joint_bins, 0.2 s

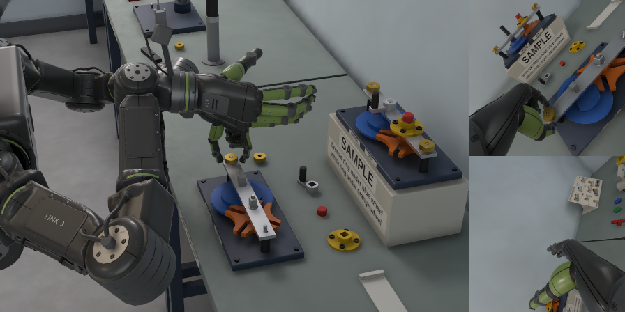R joints 102 61 -69 137 -147 93 -5, 489 -224 482, 90 44 4, 43 -88 -21, 96, tips 15 -12 123, 21 106 124, 4 106 125, -13 107 122, -28 104 102. L joints 42 39 -40 112 39 -82 32, 509 168 80, 0 0 -100, -97 26 0, 20, tips 15 -22 124, 16 -72 125, 7 -44 75, -10 -41 64, -22 -40 58. Torso joints 410. Base. Camera 143 -1241 1027, 22 81 -54, 96 -26 -1

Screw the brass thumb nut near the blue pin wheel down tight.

128 128 128 128 128 128 128 255 128 128 128 128 128 128 128 128 128 128 128 128 128 128 128 128 128 128 128 128 128 128 124 129 141 130 131 113 129 126 114 157 128 128 128 128 129 129 128 128 128 128
